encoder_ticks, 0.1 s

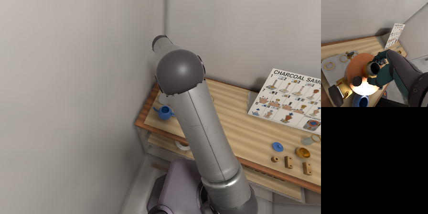R joints -53 50 -25 71 -19 67 105, 567 268 260, -1 0 -100, 50 -87 0, 52, tips 15 13 124, 23 80 126, 5 79 126, -10 43 56, -22 41 51. Torso joints 747. Base. Camera 6 180 857, 48 18 -86, 35 -94 0
1440,2616,1767,2860,1827,2815,3241,52,15,13,124,23,80,126,5,79,126,-10,43,56,-22,41,51,747,0,0,2048

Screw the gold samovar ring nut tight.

1437,2557,1782,2960,1760,2660,3130,52,15,11,124,23,82,126,5,81,126,-10,43,56,-21,41,51,747,0,0,2048
